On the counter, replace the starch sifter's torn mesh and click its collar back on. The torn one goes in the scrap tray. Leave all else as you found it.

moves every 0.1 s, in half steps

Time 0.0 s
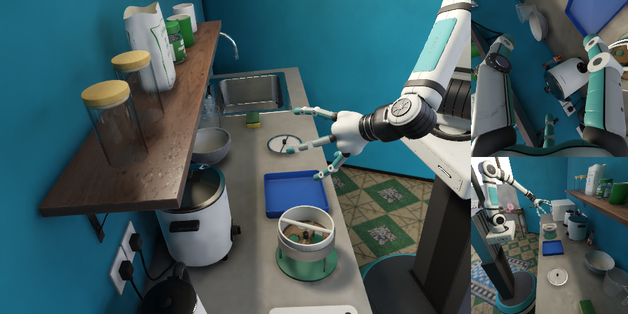C535 R536627440437552557451530418158t500410647i585472647m553573647r447573647l415472647e640539468

R503502503
R503502500497502500500
R503504500496504498500
R500510497490510498500
R497518491486516497500
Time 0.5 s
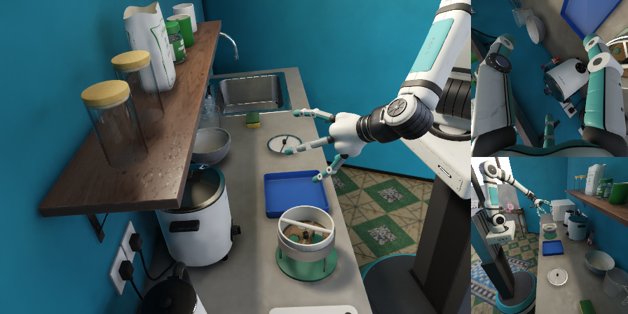C535 R536629439441556558446526420158t500410647i585472647m553573647r447573647l415472647e638539467

R496524487482520495500
R495528486478522494500
R495528486475524494500
R495528486475526494500
R496528484475526494500
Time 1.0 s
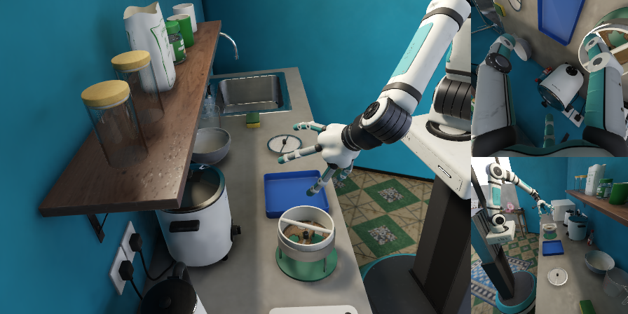C535 R534637434458571556430513430158t500410647i585472647m553573647r447573647l415472647e632542462

R496530484475524494500
R496530487475524494500
R495528489475524494500
R495528489475524494500
R496530487475524494500
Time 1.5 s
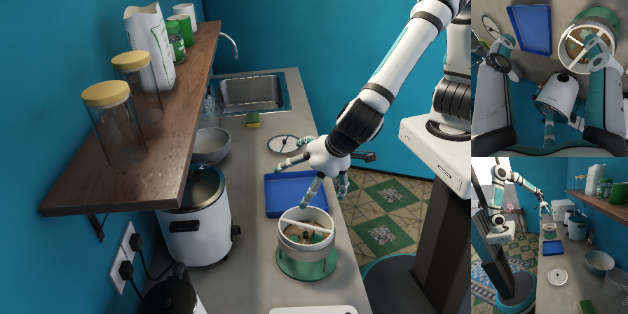C535 R532644430473584547417504445158t500410647i585472647m553573647r447573647l415472647e625544459

R497530489473526495500
R497530491475526494500
R496530493475524494500
R496532493476524495500
R499532493476524495500
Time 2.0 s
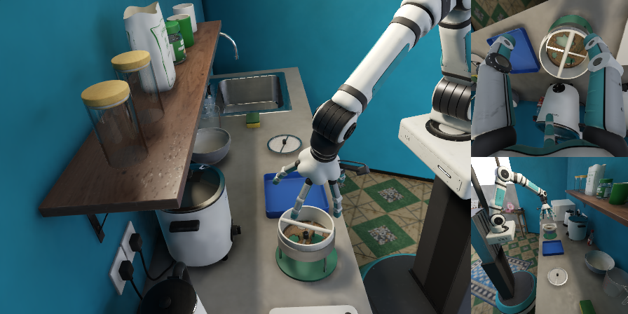C535 R531653426487595530406498467158t500410647i585472647m553573647r447573647l415472647e619546459

R499532496475524494500
R500532497475526494500
R499532499475526494500
R501532501476522495500
R503530503479520495500
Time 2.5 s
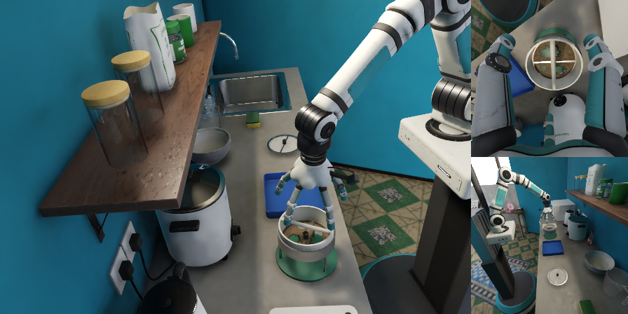C535 R530663424498600507400499492158t500410647i585472647m553573647r447573647l415472647e615547461

R504522504483516497500
R503514503490510498500
R503506503494504500500
R504504502
hold
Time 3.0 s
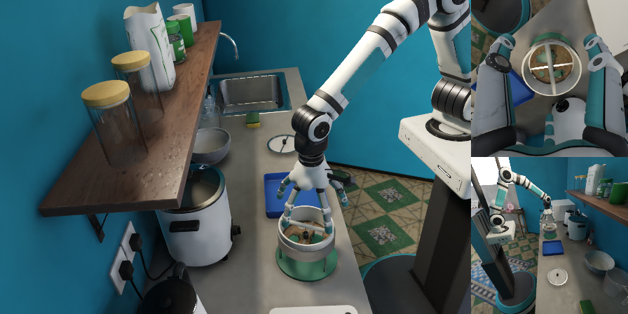C535 R530666424500600500400500499158t500410647i585472647m553573647r447573647l415472647e614548462

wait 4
R504500504
R505500506
hold
hold
hold
R500508503
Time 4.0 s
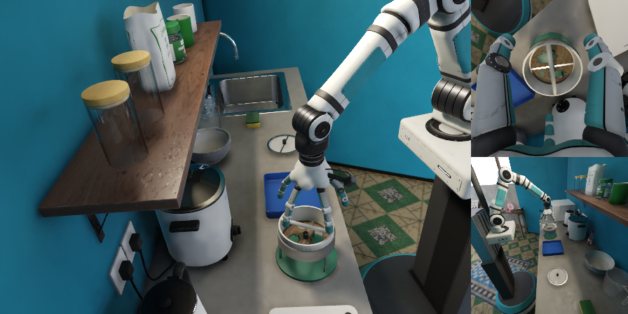C535 R530666424500600500400500499158t500410647i585472647m553573647r447573647l415472647e614547462

R496516504
R490530504
R489542503
R494550503
R500548503
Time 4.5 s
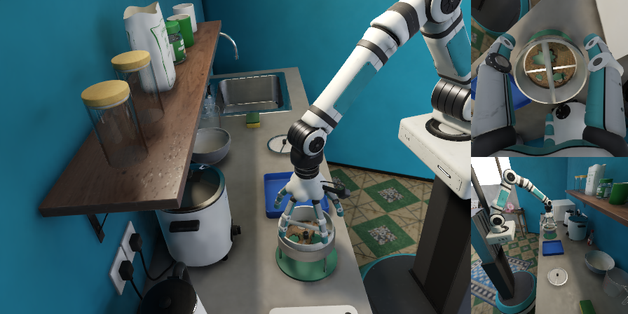C535 R528677424500600500400500499158t500410647i585472647m553573647r447573647l415472647e608551460

R504542504
R504534504t500502500i498501500m499499500r501499500l502501500
R503524503t500505500i495502500m497496500r503496500l505502500
R504518502t500508500i492503500m495493500r505493500l508503500
R504510502t500510500i491503500m494492500r506492500l509503500
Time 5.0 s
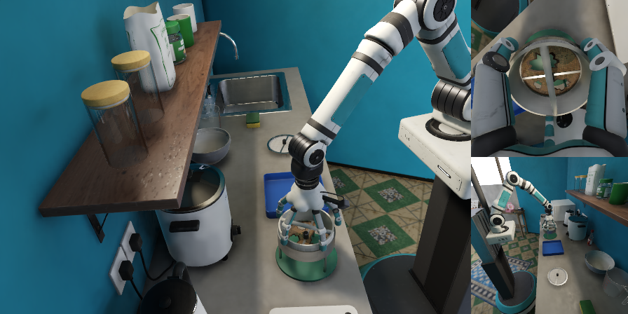C535 R528684424500600500400500499151t500417647i579475647m549568647r451567647l422475647e604554458

Rt500510500i491503500m501501500r506492500l509503500
Rt500507500i501500500r499501500l504501500
R503500503t500505502i488504503m491487503r508489503l511503502
Rt500521503i459513501m473463501r525464501l538512500
Rt500541500i435521490m459444491r540444490l562519490
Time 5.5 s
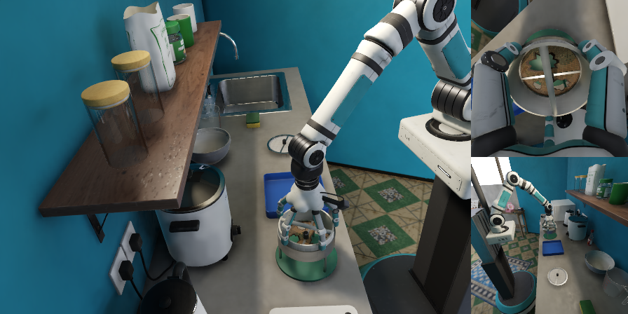C535 R528684424500600500400500499143t500422648i576474647m548566647r452564647l426476647e604554458

R503498503t500548496i429524483m456440485r545440483l569523483
R506492503500502500500t500548496m457441486r544441484
R506486503
R504476502
R504466502
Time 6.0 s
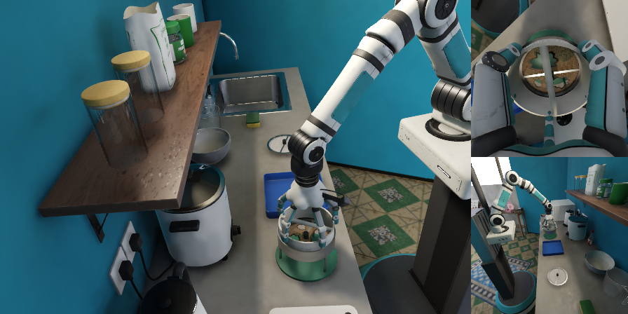C535 R528681424500600500400500499142t500423648i575474647m548566647r453564647l427476647e605553459

R503464503
R500458503
R501464501
R503476503
R503488503
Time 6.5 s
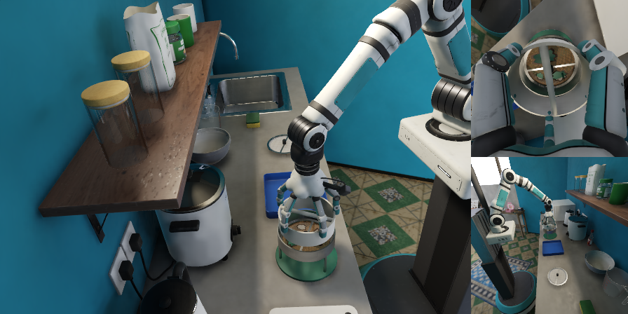C535 R528672425500600500400500499142t500423648i575475647m548566647r453564647l427476647e609550461

hold
hold
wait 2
R493494498
R482490492
R462484483
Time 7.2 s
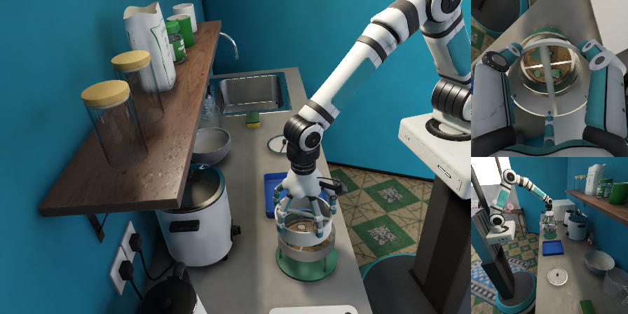C535 R526671424500600500400500499142t500423648i575475647m548566647r453564647l427476647e608551460

R443474474
R427468470m457440486r543440484l569522483
R419466467
R415468462
R416476464
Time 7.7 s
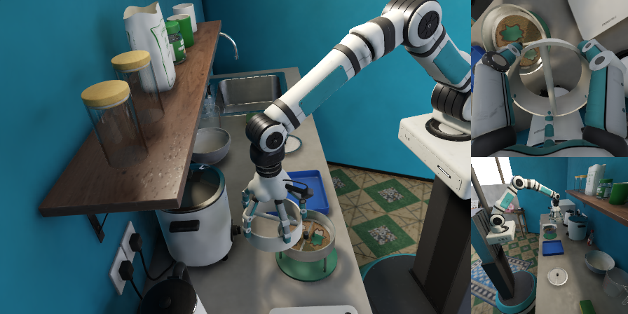C535 R502662413500600501400500499142t500423648i575475647m548566647r453564647l427476647e596561455

R423506465
R434538471
R451570480
R469590488
R483600494
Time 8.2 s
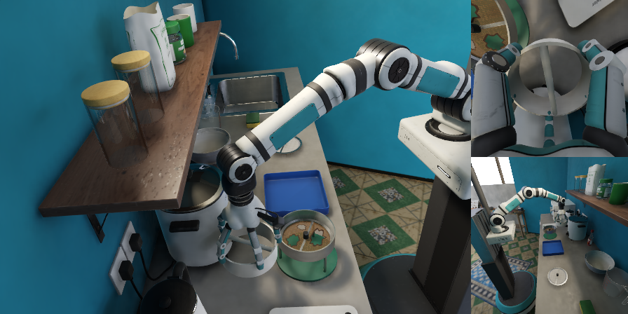C535 R487678406501600501400501499142t500423648i575475647m548566647r453564647l427476647e581581448

R492600497
R497598500
R501590501
R503570503
R504548504
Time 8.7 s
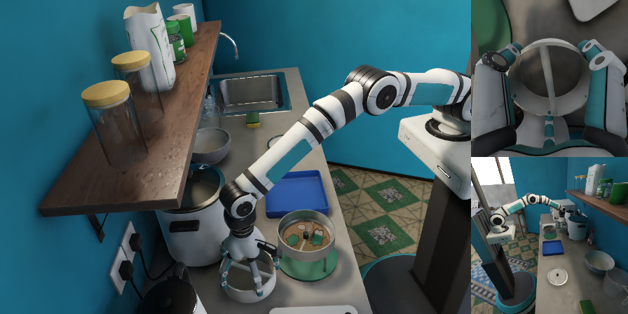C535 R485702406500600501400500499142t500423648i575475647m548566647r453564647l427476647e575595445

R506530503
R506518503t500535500i444519493m467452495r534452494l554517493
R506508503t500512502i480507503m489483503r512483503l519506502
Rt500499500i501500500m500501500r500500501l500500501
Rr500501500l499500500
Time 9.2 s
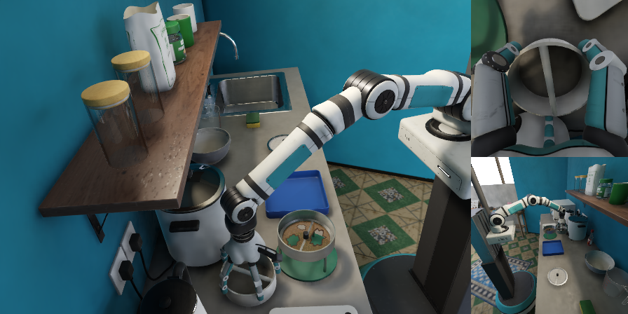C535 R485705406500600500400500499146t500421648i577474647m549567647r451565647l425475647e574598445

Rm500500501
Rt500500501i500500501m500500501r500500501
Rt500498501i502499501m501501501r499501501l498499501
Rt500493499i505499500m503503500r497504500l495498500
Rm503504500l494498500
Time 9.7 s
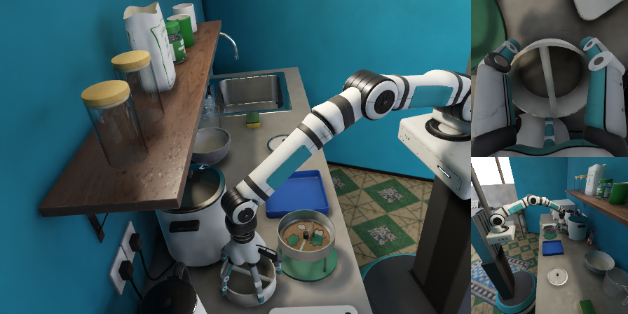C535 R485706406500600500400500499155t500416648i581473647m551571647r449569647l421474647e574598445

Rt500496499m502502500r499502500
Ri500501500r501500500l499500500
Rm499498500
Rm498497500l500501500
hold
Rt500500499
R506496503t500497500i503499500m502502500r498503500l497499500
R506488503t500496500m502503500r497504500l496498500
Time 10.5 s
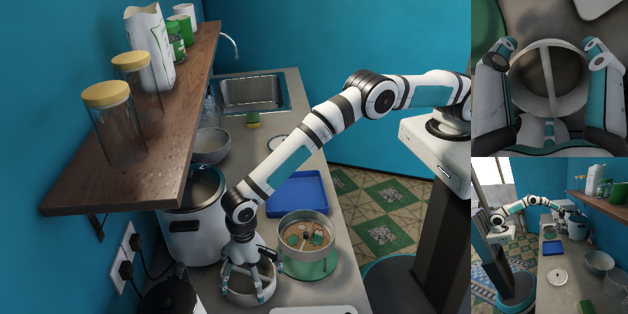C535 R485705406500600500400500499158t500413647i583473647m551570647r449570647l417473647e574598445

R506474503t500502500i498500500m499499500r501499500l501500500
R505452506497500503500t500508500i493502500m496495500r504494500l507502500
R505434506495500510500t500511500i491503500m494492500r506491500l510503500
R507424504490500521500t500510499i491503499m494492499r506492499l510503499
R510422505485500528500t500508499i490503499m494492499r506492499l509503499
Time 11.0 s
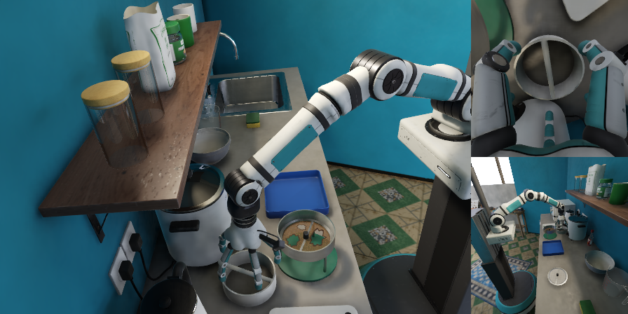C535 R485692406492600496400492500140t500422647i575476647m546564647r454563647l426476647e579584448

R514420509485500531500t500506499i490503499m494492499r506492499l509503499
R518420510485500531500t500505500i490503500m494492500r506492500l510503500
R528416512485500531500t500506500i490503500m494491500r506491500l510504500
R535410517488500528500t500507500i489504500m493491500r507491500l511504500
R548412521490500521500t500508500i489504500m493491500r507491500l511504500
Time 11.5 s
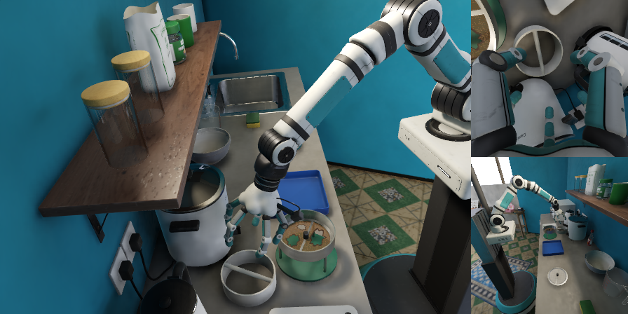C535 R489671407466593484406466502116t500431646i561480646m538552647r462552647l439480646e598558456

R559420527493500513500t500508500i489504500m493491500r507491500l511504500
R567436533500500503500t500508500i489504500m493490500r507490500l511503500
R571456535503500494500t500508500i489503500m493490500r507490500l511503500
R568490532505500487500t500509500i489503500m493490500r507490500l511503500
R564520530508500482500t500510500i489503500m493490500r507491500l511504500
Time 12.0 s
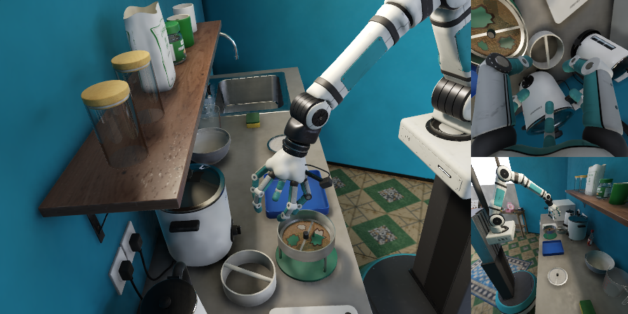C535 R507654416462591482408462503081t500445646i543486646m527537647r473537647l456486647e617546465

R561540530512500475500t500510500i489504500m493490500r507491500l511504500
R563550529514500471500t500511500i489504500m493491500r507491500l511504500
R560554529516500468500t500511500i489504500m493491500r507491500l511504500
R552554525516500468500t500511500i495501500m497496500r503496500l505501500
R540554520514500471500t500511500i495501500m497496500r503496500l505501500
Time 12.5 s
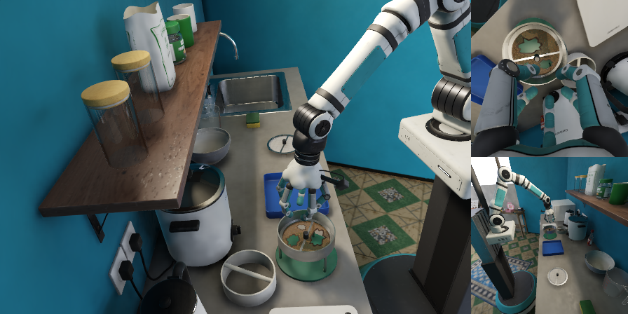C535 R523667423488599494401488500049t500462646i528491647m517524647r483524647l471491647e613548463

R531552515511500476500t500511500m499498500l503501500
R517540509506500486500t500508497i485505494m491487494r509487494l515505494
R508526506503500494500t500500501i499501500m500499500r500499500l501501500
R506514503t500501501
R504506502t500508497i492503496m495493496r505493496l508503496
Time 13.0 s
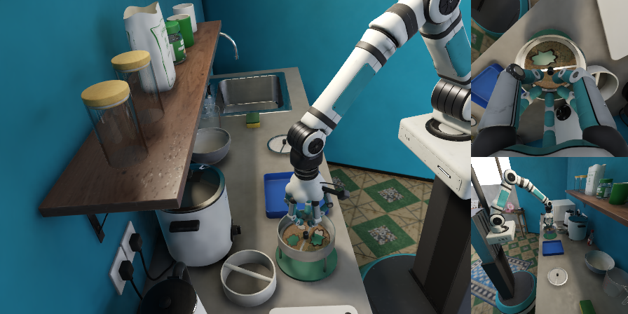C535 R528677425500600500400500499036t500471647i523493646m514519646r486519646l477493646e607551460

Rt500502500i503499501m502503501r498502501l497499501
Rm502503501r498503501
R503502503
hold
R503500503
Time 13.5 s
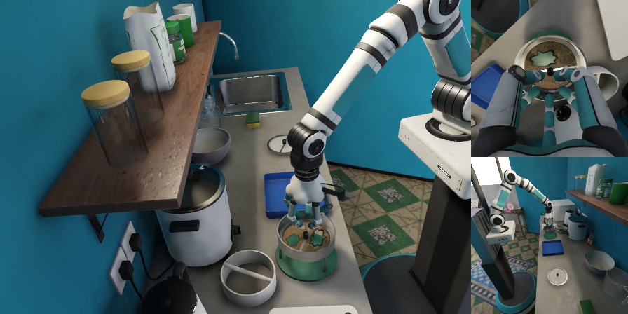C535 R528677425500600500400500499037t500473647i525492646m516521646r484521646l475492646e607552460

hold
R503500503t500502500i499500500m499499500r501499500l501500500
R501510501t500505500i496501500m498497500r502497500l504501500
R501522501t500504498i494502498m497496498r503496498l506502498
R503538500t500501500i499500500m500500501r500500501l501500500
R503548500i501500500m500501500r500501500l500499500
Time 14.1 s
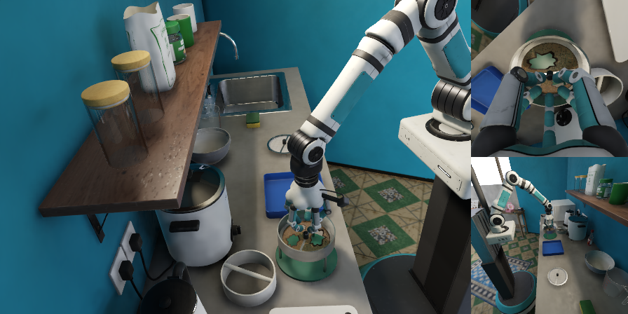C535 R528684424500600500400500499031t500477646i522493646m514519646r486519646l478493646e604553459

R501548501t500505498i493502497m496494497r504494497l507502497
R503538503t500501500i500500501m500499500r500499500l500500501
R503528503t500503501i498501501m498498501r501498501l502501501
R503520503t500502502i499500502m499500502r501500502l501501502
R503510503t500504501i496501501m498498501r502498501l504501501
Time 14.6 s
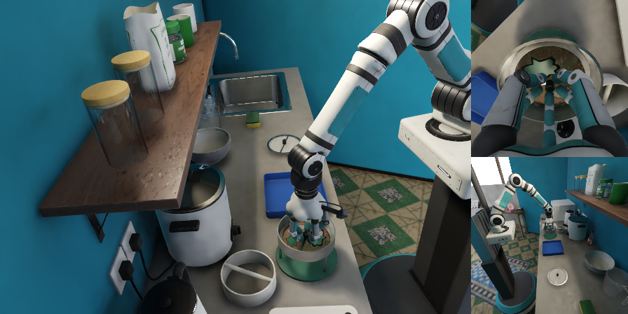C535 R527692424500600500400500499025t500480647i519494647m512517647r488517647l481494647e600557456

Rt500505500i495501500m497496500r503496500l505502500
Rt500506500i495502500m497496500r503496500l506502500
Rt500506500i494502500m497495500r503496500l506502500
Rt500506500i495502500m497495500r503496500l506502500
Rt500501499i494502499m500499499r503495499
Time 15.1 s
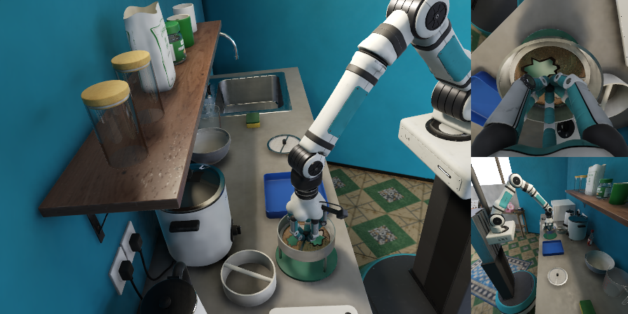C535 R528692424500600500400500499013t500487648i514495648m509513648r491513647l487496648e600557456

Rt500505497i494502496m497495496r503495497l507502496
Rt500511493i486505490m491488491r508489491l515505490
Rt500516490i478507485m487482486r512483486l522507484
Rt500517490i477507484m486480485r513482485l523507483
R504494502l522507484
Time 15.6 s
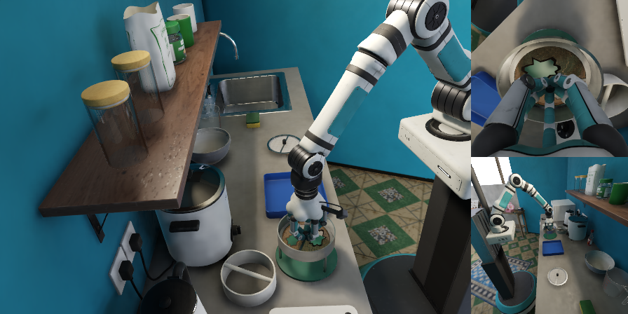C535 R527692424500600500400500499010t500489646i512496647m508512646r492511646l489496647e600558456

R504484502t500515491
R503468503
R503450503
R503442511
R502440526
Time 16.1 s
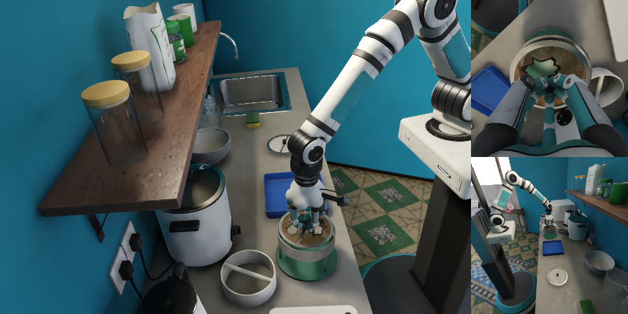C535 R528680426500600500400500499010t500489646i512496647m508512646r492511646l489496647e605553459

R503450552
R503470582
R503490599
R503502605
R504508606
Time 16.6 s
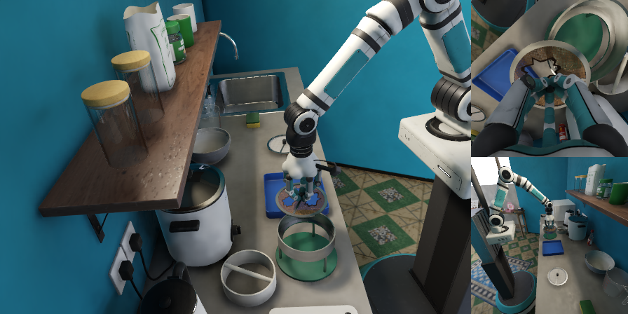C535 R528675449500600499400500499010t500489646i512496647m508512646r492511646l489496647e610548469

R504510606
R506514605
R506520605
R503530602
R503542596
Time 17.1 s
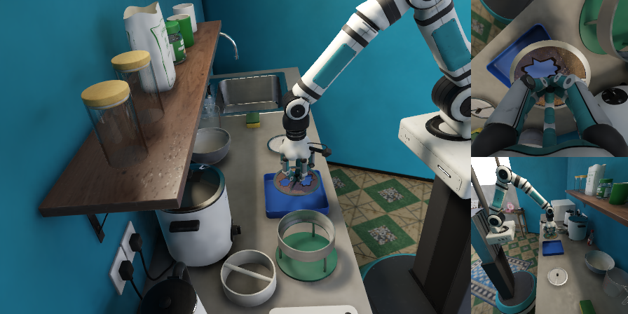C535 R529682477500600499400500499010t500489646i512496646m508512646r492511646l489496647e609548479

R503556585
R504572571
R503586550
R502590528
R503580511
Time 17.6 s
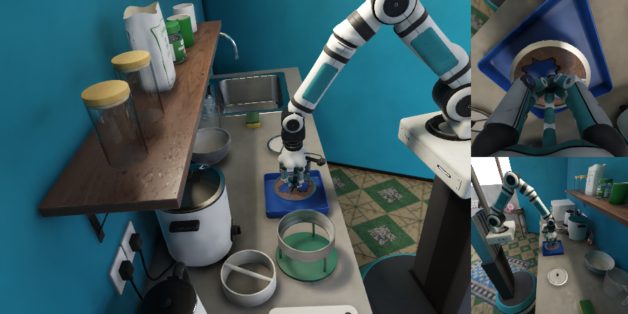C535 R529703492500600500400500499010t500489646i512496646m508512646r492511646l489496647e596556486

R504560502
R506540500
R503526500
R501514501
Rm487481486r514483486l523506484
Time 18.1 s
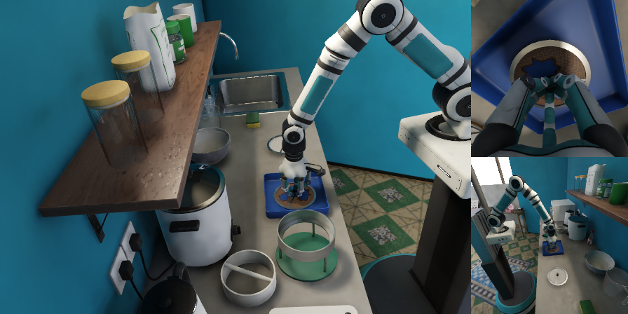C535 R529711492500600500400500499010t500489646i512496646m508512646r492511646l489496647e590562486

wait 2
Rt500508496i488504493m493490494r507491494l512503493
Rt500501500i499500500m499500500r500499500l500501500
R503500500t500499500i501500500m500501500r500501500l499500500
Rr500501500
R503500500t500499499i500500499m500500499r500500499l500500499
R504496502i501500499m501500499r500501499l499500499
R504488502t500495499i505499499m503503499r497504499l496498499
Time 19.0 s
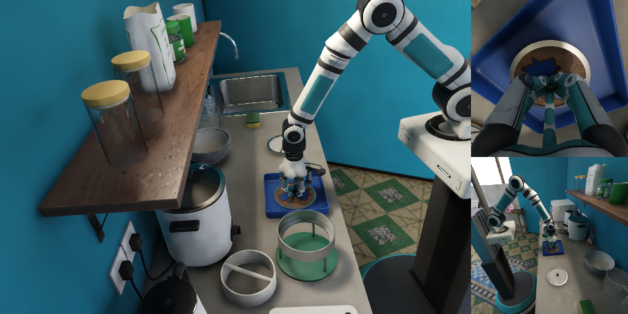C535 R529710492500600500400500499016t500486646i515495646m510514646r491513646l486496647e590562486

R503476503t500491500i509497500m506507500r494508500l490497500
R503456506501500501500t500489500i511496500m507509500r493509500l489496500
R504440513501500504500t500491501m505507501r495507501
R505440537502500517500m502503500r498503500
R507450565505500528500r499500500
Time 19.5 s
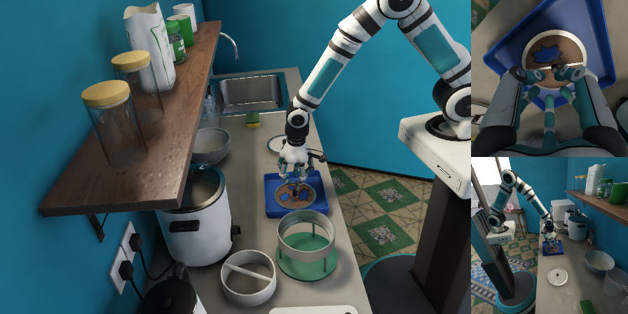C535 R529697497491600502400491499038t500473647i526491646m516522646r484522646l475492646e600554487

R508464587509500530500
R506476596511500529500
R506484599512500524500
R507486601514502520500
R506488602512502513500
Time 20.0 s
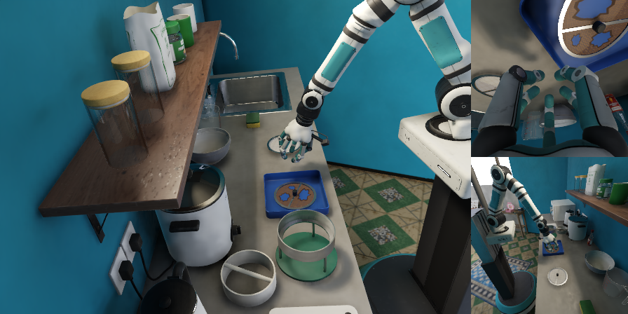C535 R530691524468594513405468497038t500473647i526491646m516522646r484522646l475492646e610549494

R506488602510502505500
R504488603506500495500
R506488605502500487500
R506488605498502483500
R504490603494502476500
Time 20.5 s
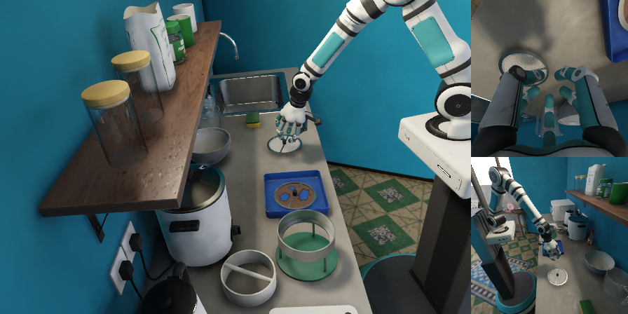C535 R531687552477596514403478498038t500473647i526491646m516522646r484522646l475492646e610552505

R503494602488500473500
R502502598485500473500
R502518581484502477500
R504530560485500481500
R503530533492500488500
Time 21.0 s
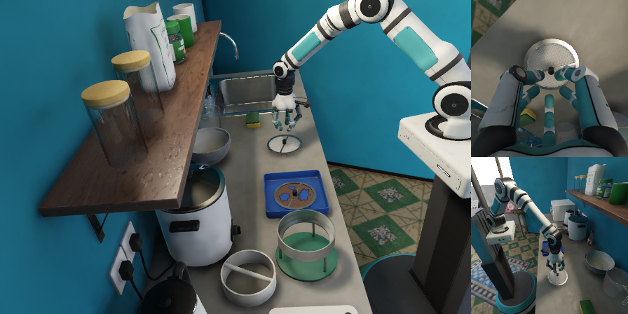C535 R532691574499600500400499499038t500473647i526491646m516522646r484522646l475492646e601565521

R503522509
R503512497
R503506497
R503504500500500500500
hold
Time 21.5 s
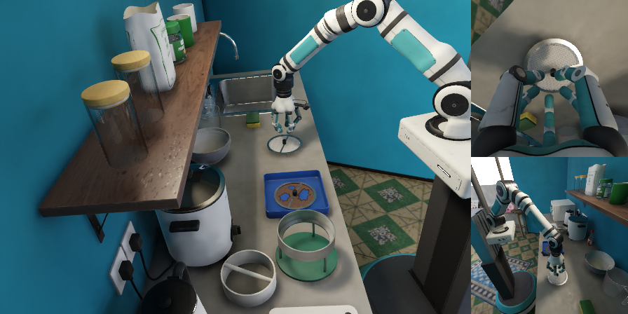C535 R531694574500600500400500499038t500473647i526491646m516522646r484522646l475492646e599569523

hold
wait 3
R504500496
R503500494
hold
hold
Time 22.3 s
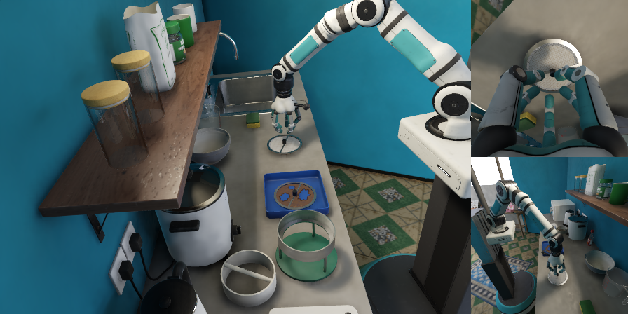C535 R531694574500600500400500499038t500473647i526491646m516522646r484522646l475492646e599568523

hold
R500510494t500504499i498501500m499499500r501499500l503501500
R497522491i496501500m498497500r502497500l504501500
R495538491t500504500m498497501r502497501
R496548493i497501500r502497500l502501500
R499548496t500504499i495502498m497496498r503496498l506502498
